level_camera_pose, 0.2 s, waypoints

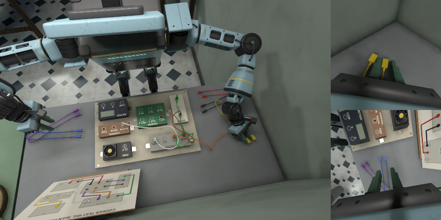R -485 708 244, 17 98 2, 16 -1 -99, 25. L 440 913 233, 54 61 -58, -74 1 -67, 25. Base. Camera 932, 0 91 40, 100 0 0
R379677311517598502516499401025 L610728308554561442426501433025 B500500500

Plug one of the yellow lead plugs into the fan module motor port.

L610729308554561442426501433025
